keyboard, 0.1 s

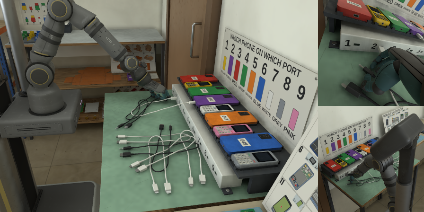R 17 504 1018, 17 93 33, 88 1 -47, 9, tips 15 24 91, 15 55 92, 5 37 62. Base. Camera 502, 1 46 89, 100 -1 0

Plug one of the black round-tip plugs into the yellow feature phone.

> x7 thumb 0 2 0 index 0 -2 0
